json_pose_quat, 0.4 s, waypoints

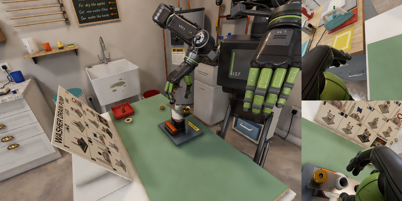R 435 -167 185, 0 1 -100, 79 -61 -1, 41, tips 15 19 124, 24 75 125, 7 75 125, -10 41 62, -22 40 57. L 526 95 304, 0 0 -100, -100 0 0, 96, tips 15 12 123, 21 -106 124, 4 -106 125, -13 -107 122, -28 -104 102. Base. Camera 911 131 496, -62 -61 -49, -64 76 -12
{"right": {"position": [0.435, -0.167, 0.185], "rotation": [0.006, -0.898, -0.440, -0.005], "gripper": 0.041, "thumb": [0.015, 0.019, 0.124], "index": [0.024, 0.075, 0.125], "middle": [0.007, 0.075, 0.125], "ring": [-0.010, 0.041, 0.062], "little": [-0.022, 0.040, 0.057]}, "left": {"position": [0.526, 0.095, 0.304], "rotation": [0.001, 0.707, -0.707, -0.001], "gripper": 0.096, "thumb": [0.015, 0.012, 0.123], "index": [0.021, -0.106, 0.124], "middle": [0.004, -0.106, 0.125], "ring": [-0.013, -0.107, 0.122], "little": [-0.028, -0.104, 0.102]}, "base": [0.000, 0.000, 0.000]}

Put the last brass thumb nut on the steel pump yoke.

{"right": {"position": [0.413, -0.205, 0.186], "rotation": [0.004, -0.652, -0.758, -0.007], "gripper": 0.040, "middle": [0.006, 0.075, 0.125], "ring": [-0.010, 0.041, 0.065], "little": [-0.022, 0.040, 0.059]}, "left": {"position": [0.526, 0.094, 0.304], "rotation": [0.000, 0.707, -0.707, -0.001]}}
